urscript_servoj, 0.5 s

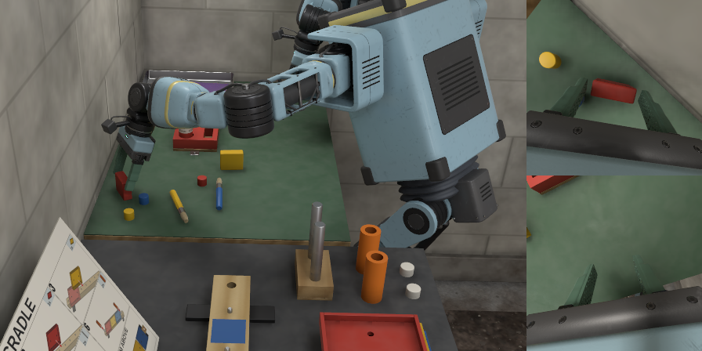R joints 118 -10 -84 111 -101 94 -94, 293 143 141, 21 15 -97, 57 -82 0, 54. L joints 107 100 -93 101 -111 73 -102, 356 678 47, 11 33 -94, 95 -32 0, 76. Torso joints 409. Base. Camera -846 1510 898, 58 -64 -50, -73 -68 3
servoj([2.0662, -0.1782, -1.4634, 1.9409, -1.7630, 1.6348, -1.6424]) # right
rq_move(129) # right
servoj([1.8707, 1.7516, -1.6145, 1.7687, -1.9374, 1.2792, -1.7869]) # left
rq_move(78) # left
set_torso([0.409])
set_base([0.000, 0.000, 0.0000])

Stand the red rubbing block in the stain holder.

rq_move(85) # left
set_base([0.000, 0.000, 0.0001])
